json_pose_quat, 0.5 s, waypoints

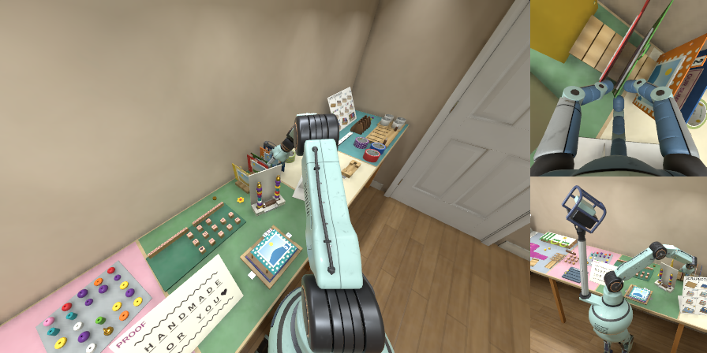R 536 -435 134, 49 12 -86, 9 -99 -8, 19, tips 0 -18 147, 15 9 147, -15 9 147. Base. Camera 28 150 741, 51 -54 -67, -73 -69 0
{"arm": {"position": [0.536, -0.435, 0.134], "rotation": [0.053, -0.964, -0.035, -0.258], "gripper": 0.019, "thumb": [0.000, -0.018, 0.147], "index": [0.015, 0.009, 0.147], "middle": [-0.015, 0.009, 0.147]}, "base": [0.000, 0.000, 0.000]}

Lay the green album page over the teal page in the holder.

{"arm": {"position": [0.549, -0.436, 0.110], "rotation": [0.049, -0.964, -0.037, -0.260], "thumb": [0.000, -0.018, 0.146]}}
